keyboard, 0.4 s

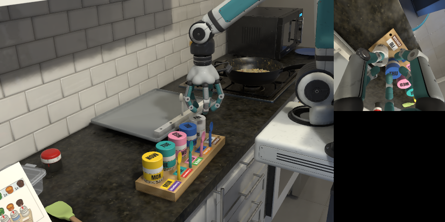R 105 463 1137, 1 100 -2, -52 -1 -85, 48, tips 0 -32 146, 30 -10 146, 19 26 146, -19 26 146, -30 -10 147. Base. Camera 616, -2 38 92, 100 4 0

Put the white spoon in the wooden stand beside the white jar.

> a35 r16 w92 e17 j1
